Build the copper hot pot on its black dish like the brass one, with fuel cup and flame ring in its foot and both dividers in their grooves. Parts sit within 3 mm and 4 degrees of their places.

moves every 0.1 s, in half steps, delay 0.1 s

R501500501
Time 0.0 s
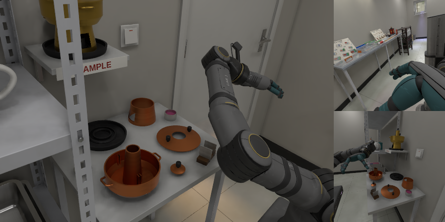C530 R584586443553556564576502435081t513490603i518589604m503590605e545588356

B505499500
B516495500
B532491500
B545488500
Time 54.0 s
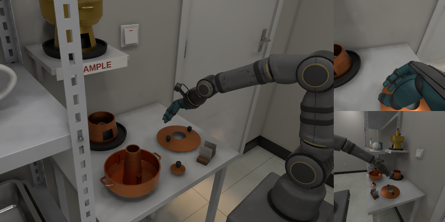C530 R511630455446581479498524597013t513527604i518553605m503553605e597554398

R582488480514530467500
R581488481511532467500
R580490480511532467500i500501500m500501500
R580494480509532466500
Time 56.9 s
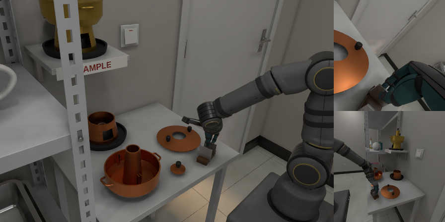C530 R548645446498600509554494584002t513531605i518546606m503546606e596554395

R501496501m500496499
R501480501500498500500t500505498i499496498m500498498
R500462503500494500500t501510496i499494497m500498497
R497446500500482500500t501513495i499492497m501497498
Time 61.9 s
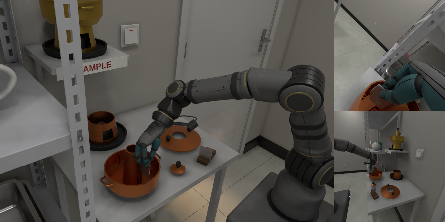C530 R494628393495599487424487436000t513533605i518544606m503545605e578560382

R499506501500498497500
R499514499500494494500
R497514497
R499508499498496496500
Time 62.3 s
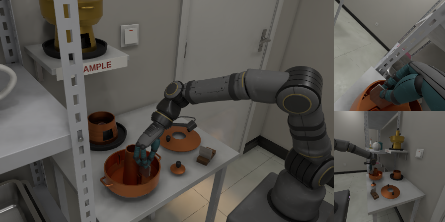C530 R493630393497599487426489434000t513533605i518544606m503545605e576561382

R500502500499500499500
hold
hold
R499512501500500500500
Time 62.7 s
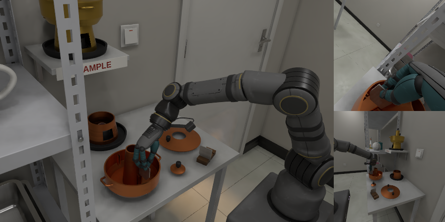C530 R493630393498599486426489434000t513533605i518544606m503545605e575561382

R497526500501500499500
R497542500503498497500
R499548499
R500548500501498496500e474518490
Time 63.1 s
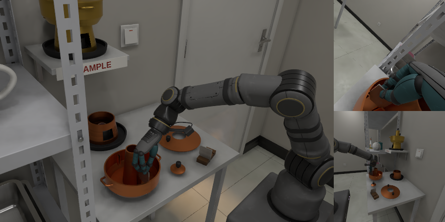C530 R493636393499599487426491433000t513533605i518544606m503545605e573563381

R500540503e478516491
R501530501
R500520503
hold
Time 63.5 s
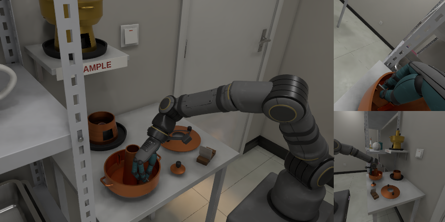C530 R493642393501599487426492433000t513533605i518544606m503544605e569565380

R501504501
hold
hold
hold
Rt501509497i499494498m500498499
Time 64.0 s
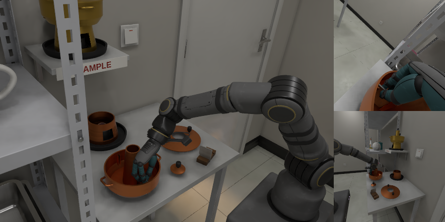C530 R493643393501599487426492433000t513533605i518544606m503545605e569565380

Rt500503499i500498499m500499500
Rt500499500i500501500m500501500
Rt500499500i500501500m500501500
Rt500498500i500502500m500502500
Rt500498500i500502500m500503500
Rt500495500i500507500m500506500
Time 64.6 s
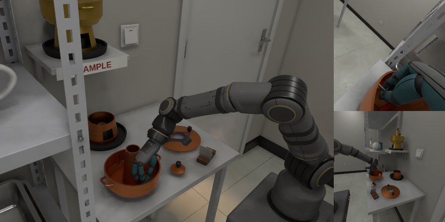C530 R493643393501599487426492433003t513531605i518546606m503546606e569565380

Rt500495500i500507500m500506500
hold
hold
hold
